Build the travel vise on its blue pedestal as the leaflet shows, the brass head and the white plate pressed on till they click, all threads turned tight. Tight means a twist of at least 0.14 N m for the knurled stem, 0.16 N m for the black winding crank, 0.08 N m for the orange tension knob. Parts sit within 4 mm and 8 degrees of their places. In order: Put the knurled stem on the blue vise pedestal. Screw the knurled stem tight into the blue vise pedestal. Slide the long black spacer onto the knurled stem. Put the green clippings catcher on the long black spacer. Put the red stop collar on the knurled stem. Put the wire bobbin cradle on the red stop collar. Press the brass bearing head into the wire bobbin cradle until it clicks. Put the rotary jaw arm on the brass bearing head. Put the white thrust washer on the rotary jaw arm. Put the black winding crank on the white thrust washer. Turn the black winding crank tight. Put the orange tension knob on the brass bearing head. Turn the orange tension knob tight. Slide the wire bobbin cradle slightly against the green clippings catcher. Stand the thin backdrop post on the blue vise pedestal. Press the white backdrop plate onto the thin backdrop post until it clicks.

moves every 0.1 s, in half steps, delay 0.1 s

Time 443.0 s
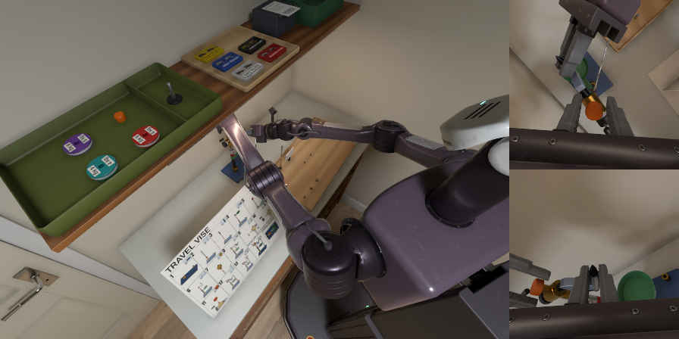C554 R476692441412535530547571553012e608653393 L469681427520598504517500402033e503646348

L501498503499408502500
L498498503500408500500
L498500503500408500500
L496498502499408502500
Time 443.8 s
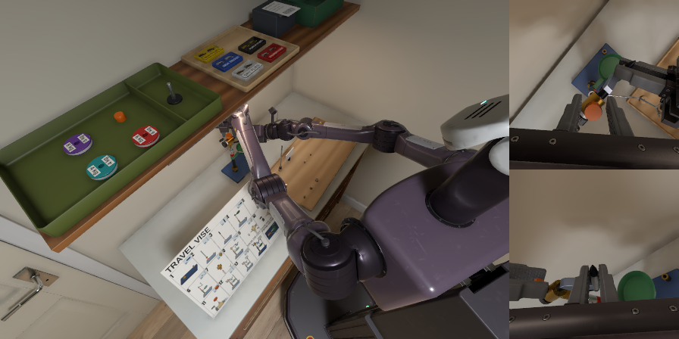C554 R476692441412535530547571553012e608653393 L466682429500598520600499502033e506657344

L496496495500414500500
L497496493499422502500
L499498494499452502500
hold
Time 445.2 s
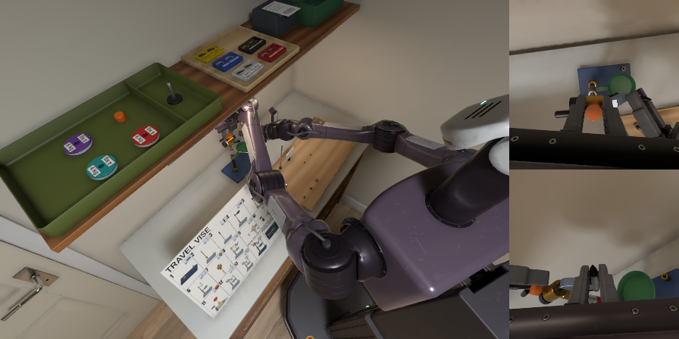C554 R476692441412535530547571553012e608653393 L464682428488598515578500562022e505652346

L508498498500550500500
L510496500500572500500
L511496498500588500500
L514496497503594499500
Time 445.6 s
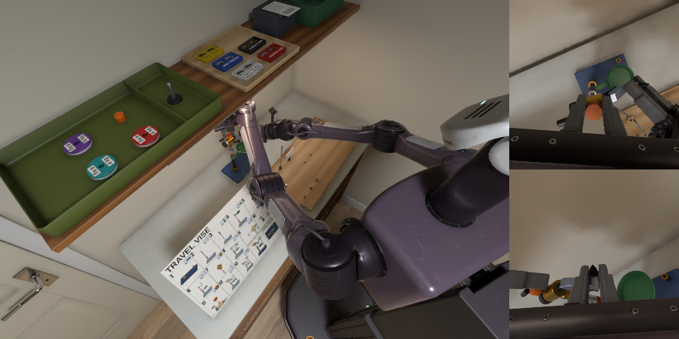C554 R476692441412536530547571553012e608653393 L465682429494598518595500531022e505655345

L513496495503594499500
L513496495500594500500
R506496499499500502500 L513496495500594500500
L513496492500594500500
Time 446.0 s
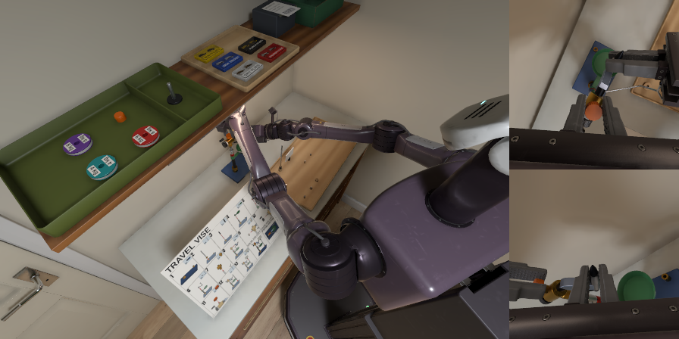C554 R476692441412536530547571553012e608653393 L467682429508598518591500459022e506656345

L511496491501596498500
L510496490501596498500
L508496488501594498500
L506496487500590500500
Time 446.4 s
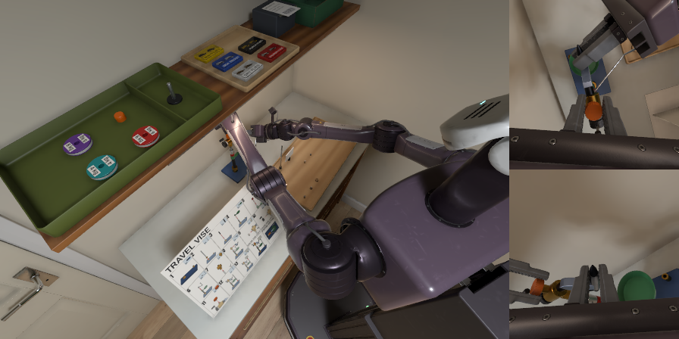C554 R476692441411535530546571553012e608653393 L469682427518598508540500408022e505650347

L505496489500580500511
L506496492501548498500
hold
hold
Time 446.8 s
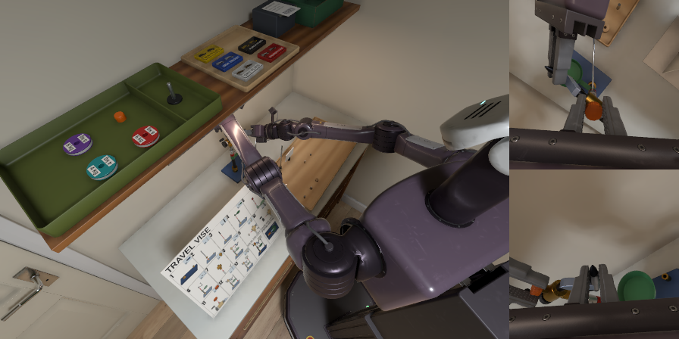C554 R476692441411535530546571552012e608653393 L469682426520598496484499401027e502641349

L503498495502494501500
L505498496502476501500
L506498499500454500500
L506498502499432502500
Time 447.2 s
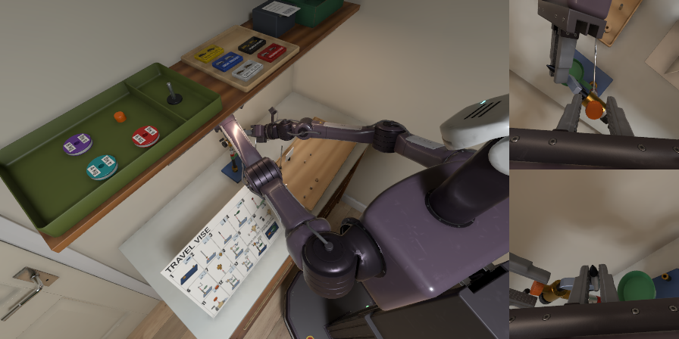C554 R476692441411535530546571552012e608653393 L469681426520598499491500400033e502643348

L503498502499416502500
L502498504500412500500
L499498504500412500500
L499498502500410500500
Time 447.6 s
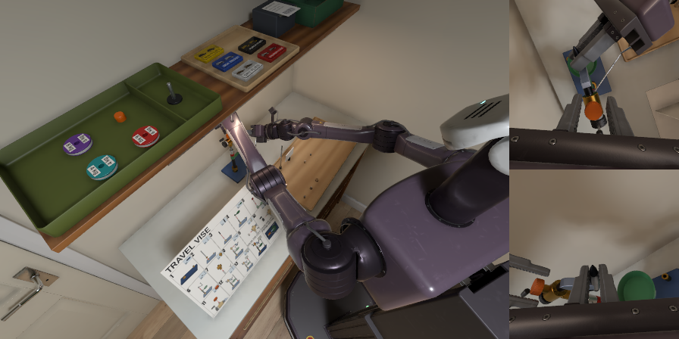C554 R476692441411535530546571552012e608653393 L468681428518598510549500413033e505651347

L497498501500410500500
L497498501499412502500e502512497
L496498499499412502500
L494498498500412500500
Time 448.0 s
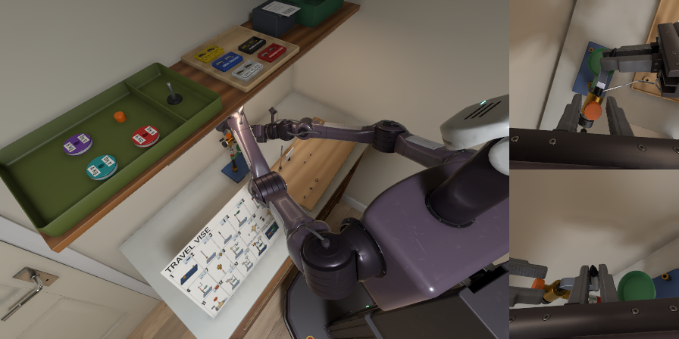C554 R476692441411535530546571552012e608653393 L467681429507598519594500465033e506656345

L494496498500412500500
L496498495499414502500
L496498495499424502500
L499498494500454500500
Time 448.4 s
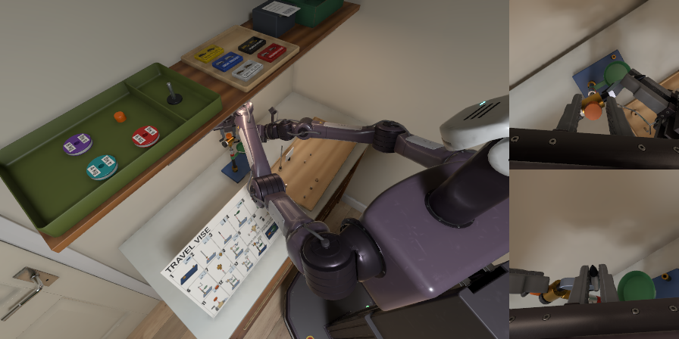C554 R476692441411535530546571553012e608653393 L465682429494598519595500532033e505655345

hold
hold
L505496496500500500467
hold
hold
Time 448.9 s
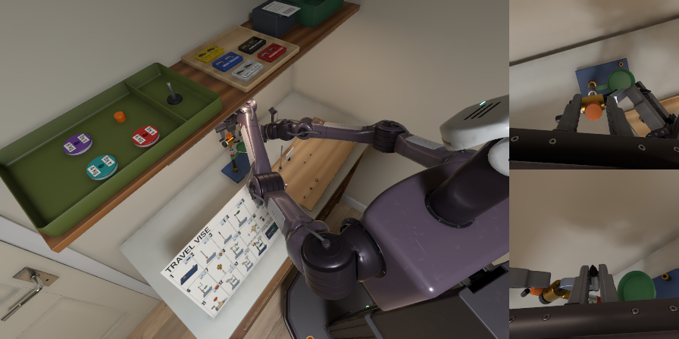C554 R476692441411535530546571553012e608653393 L465682428490598517586500551033e504654345

hold
R504496498
hold
L502498497499504502500
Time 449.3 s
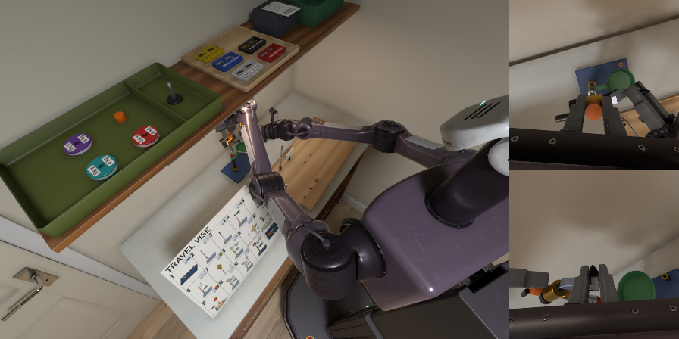C554 R476692442411535530546571553012e608653393 L465682429490598517586500551023e504654345

L504498498500524500500
L507498497502546501500
L508498498502568501500
L511498498500582500500
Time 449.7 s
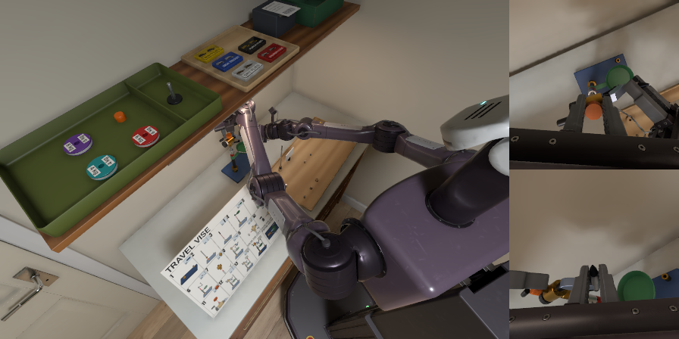C554 R476692441411535530546571553012e608653393 L465682429494598519594500534023e505655345

L511498498502586501500
L512498496502588501500
L511498495500590500500
L511498495500588500500
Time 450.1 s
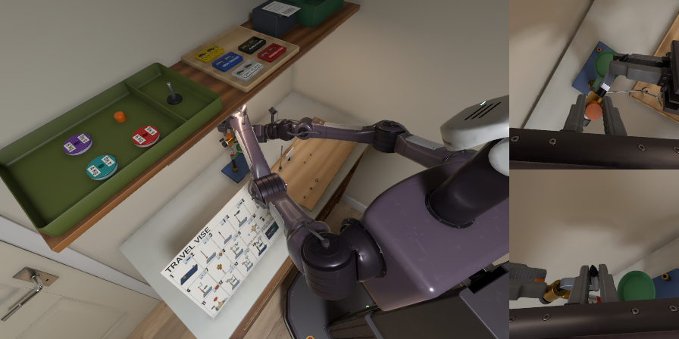C554 R476692441411535530546571553012e608653393 L467682429506598519595500469023e506656345

L510498492503588499500
L510496492503588499500
L508498491500588500500
L507498490500588500500
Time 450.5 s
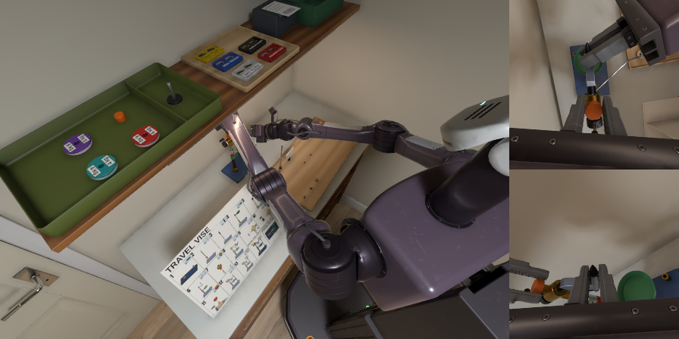C554 R476692441411535530546571553012e608653393 L468682428517598510553500415023e505651347

L506496492503584499500
L506496492503574499511
L504498493503544499500
L505498496503514499500
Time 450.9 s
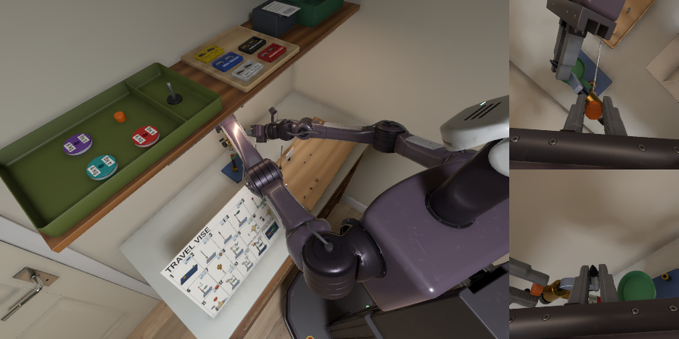C554 R476692441411535530546571553012e608653393 L469682426520598498492499400022e502643349

hold
hold
hold
hold
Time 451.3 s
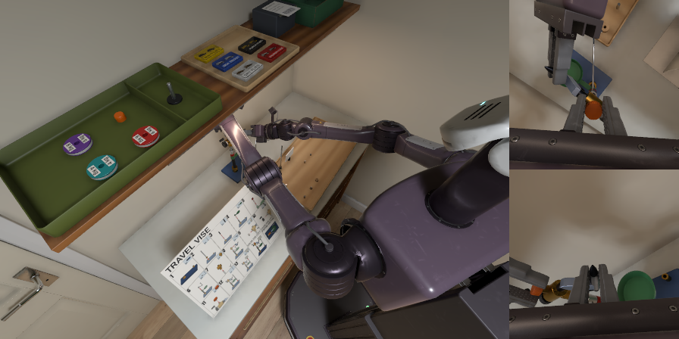C554 R476692441411535530546571553012e608653393 L469682426520598497485500401022e502642349

hold
L504496493500496500500
L505496496500478500500
L506498499500456500500
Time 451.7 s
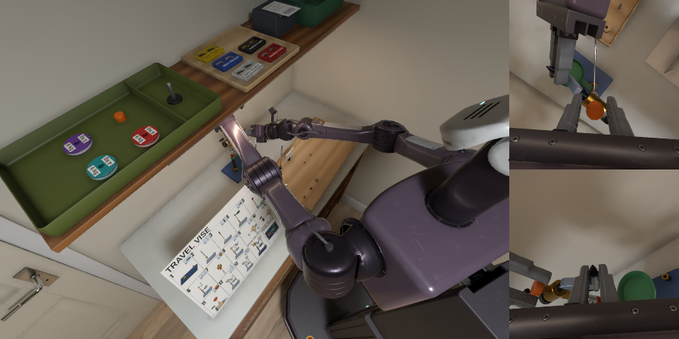C554 R476692441411535530546571553012e608653393 L469682426520598497486500401034e502642349

L504500501499436502500
L503498502499422502500
L502496504500416500500
L501496503500416500500
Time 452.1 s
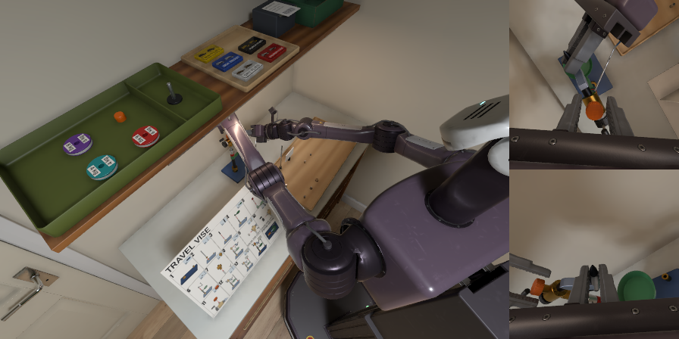C554 R476692441411535530546571553012e608653393 L469682427519598506532500405034e504649348

L499498502500416500500
L497500501499416502500
L497498501499418502500e503514495
L496498499500418500500
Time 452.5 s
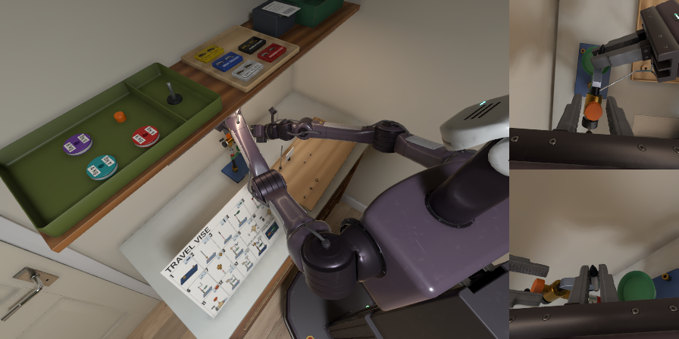C554 R476692441411535530546571553012e608653393 L468682429511598516583500445034e506654346

L497498498502416501500
L495496497501416503500
L498498496500420500500
L498498496500428500500
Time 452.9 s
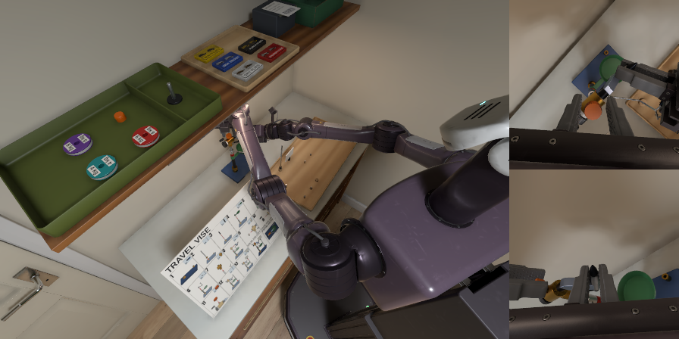C554 R476692441411535530546571553012e608653393 L466682429499598520600500506034e505657344

L498498496500458500500
L501496496500488500500
hold
L504496498499500502500
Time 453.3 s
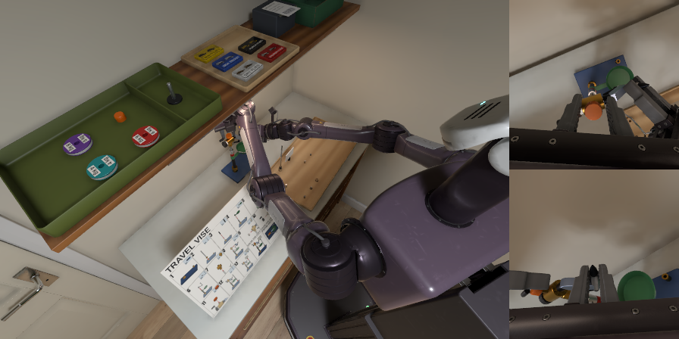C554 R476692441411535530546571553012e608653393 L465682429492598519592500540034e505656345

hold
hold
L505500496
L505500496501500498467
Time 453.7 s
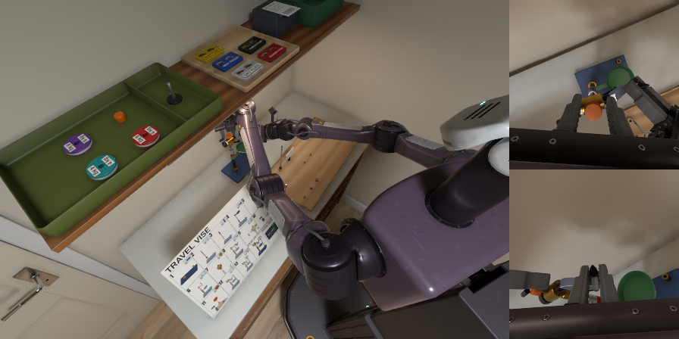C554 R476692441411535530546571553012e608653393 L465681429492598518592500540034e505655345

hold
hold
hold
hold
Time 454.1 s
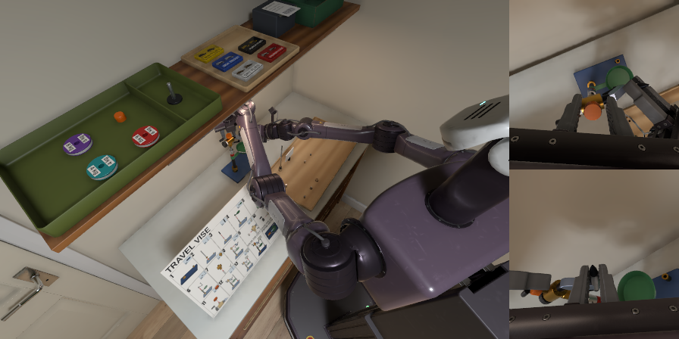C554 R476692441411535530546571553012e608653393 L465682429493598519592499540029e505656345

hold
L502498497499504502500
L504498498499522502500
L507498497500542500500
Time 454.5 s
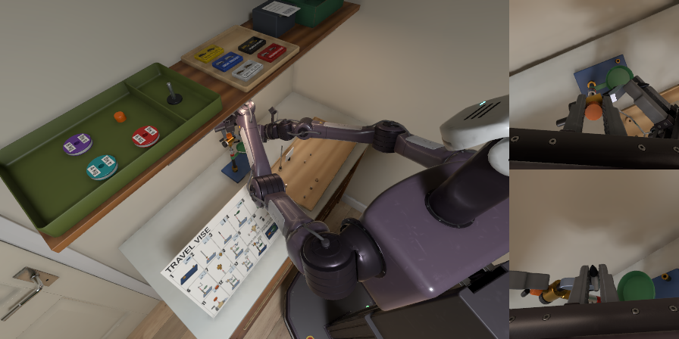C554 R476692442411535530546571553012e608653393 L465682429493598518592500539023e505656345

L509498497500562500500
L511498498502576501500
L512498496503582499500
L511498495501582498500
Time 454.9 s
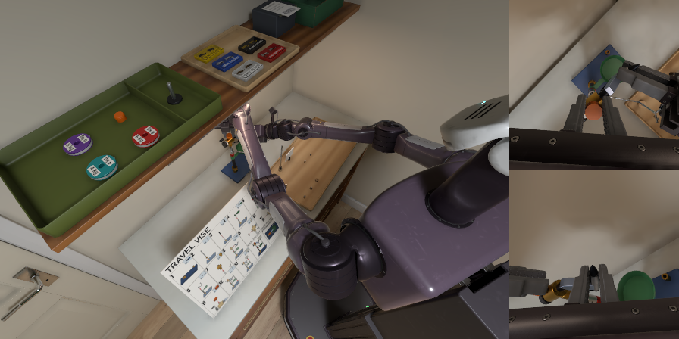C554 R476692442411535530546571553012e608653393 L466682429501598520600500494023e506657344

L511498495500582500500
L511498495500582500500
L510496492500582500500
L508496491503580499500
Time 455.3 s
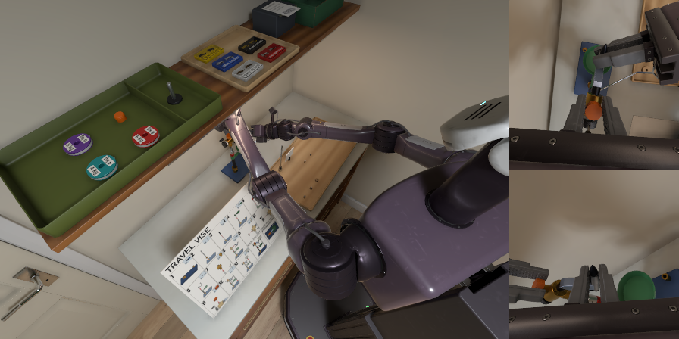C554 R476692441411535530546571553012e608653393 L468682428513598514576499436022e506654346

L508496491503580499500
L507496490500582500500
L505496489500578500500
L504496491503568499511
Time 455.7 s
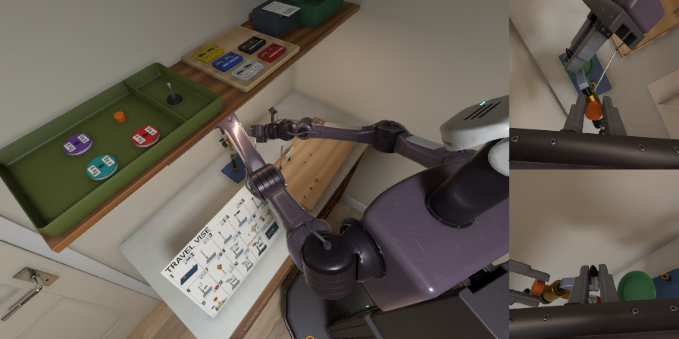C554 R476692441411535530546571553012e608653393 L469682427520598504523499403022e504648348

L504496493503542499500
hold
hold
hold
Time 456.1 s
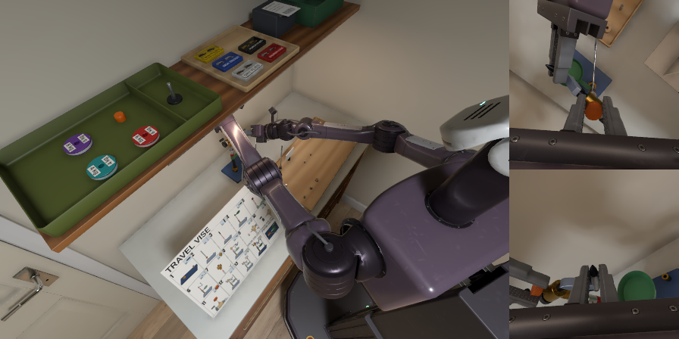C554 R476692441411535530546571553012e608653393 L469682426520598497489499401022e502642348

hold
L506500494500496500500
L505498496500476500500
L506498499500454500500
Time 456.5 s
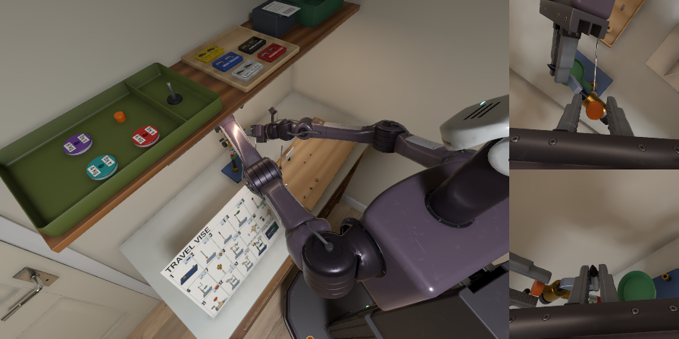C554 R476692441411535530546571553012e608653393 L469682426520598498491500400033e502643348

L504498501500432500500
L503498502499416502500
L501498503499412502500
L499498504500412500500
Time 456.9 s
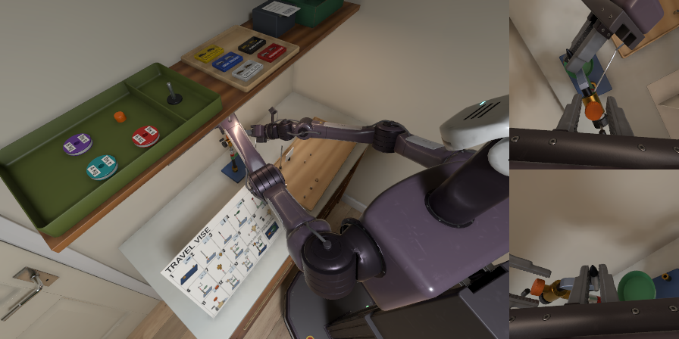C554 R476692441411535530546571553012e608653393 L469682427519598508539500408033e505650347

L498498503500412500500
L496498502499412502500
L497498501499414502500
L498498499502424501500
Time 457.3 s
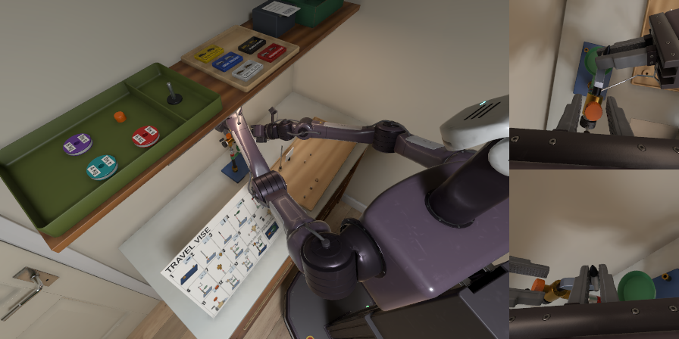C554 R476692441411535530546571553012e608653393 L467682429510598517589499454033e506655346

L499498497502456501500
L502498497500486500500
hold
hold
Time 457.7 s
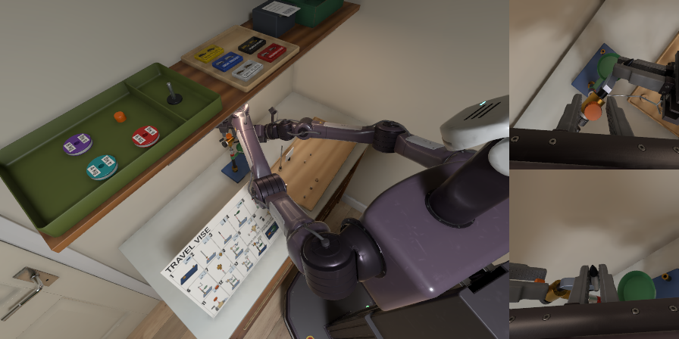C554 R476692441411535530546571553012e608653393 L466682429502598520599500489033e506656345

L504496498
L504496498499502502467
hold
L502498497
hold
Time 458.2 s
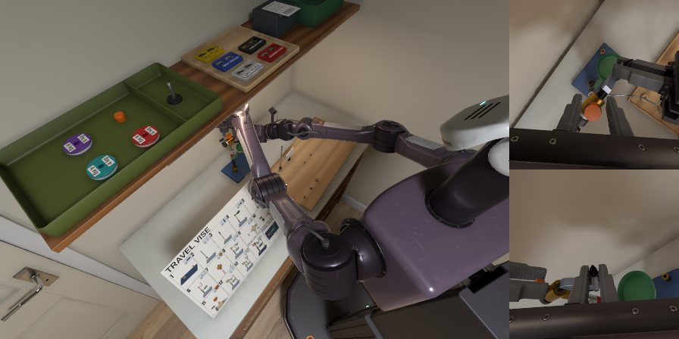C554 R476692441411535530546571553012e608653393 L467682429502598520599500488033e506656345

hold
hold
L504498498500502500500
L507498497500522500500
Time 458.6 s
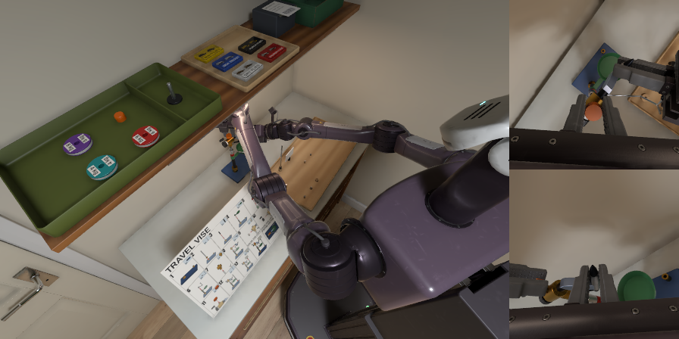C554 R476692441411535530546571553012e608653393 L466682429502598520599500488022e506656345

L508498496500544500500
L509498494500564500500
L509498494500578500500
L510498492500584500500
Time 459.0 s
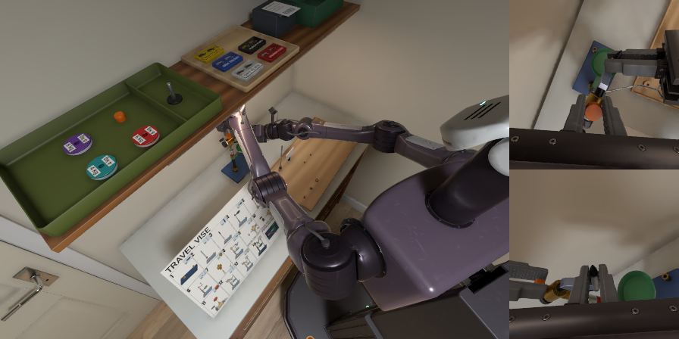C554 R476692441411535530546571553012e608653393 L467682429508598518591500458022e506655345

L508498491501584498500
L507498493503584499500
L506498492502584501500
L506498492502580501500
